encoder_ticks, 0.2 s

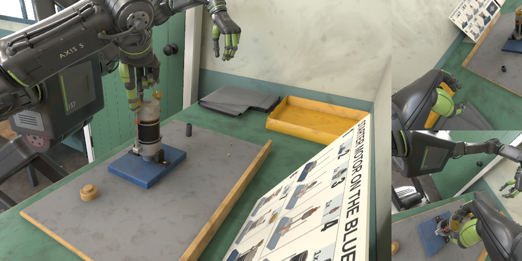R joints 118 50 -87 81 141 -101 -61, 412 -217 206, 0 0 -100, -32 95 0, 27, tips 15 26 124, 24 68 126, 6 68 125, -10 40 66, -21 39 59. L joints -41 138 62 77 129 -69 -10, 529 210 239, 0 0 -100, -76 65 0, 33, tips 15 -23 125, 24 -70 125, 6 -71 125, -10 -40 66, -22 -39 59. Torso joints 256. Base. Camera 678 -728 427, -21 87 -46, 96 26 5
3388,2612,1058,2975,3652,899,1355,27,15,26,124,24,68,126,6,68,125,-10,40,66,-21,39,59,1585,3622,2757,2922,3512,1260,1932,33,15,-23,125,24,-70,125,6,-71,125,-10,-40,66,-22,-39,59,256,0,0,2048

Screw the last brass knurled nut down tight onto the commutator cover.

3386,2611,1060,2973,3655,896,1350,27,15,27,124,24,68,126,6,68,125,-10,40,66,-21,39,59,1585,3622,2757,2922,3512,1260,1932,32,15,-23,125,24,-70,125,6,-71,126,-10,-41,65,-21,-39,59,256,0,0,2048
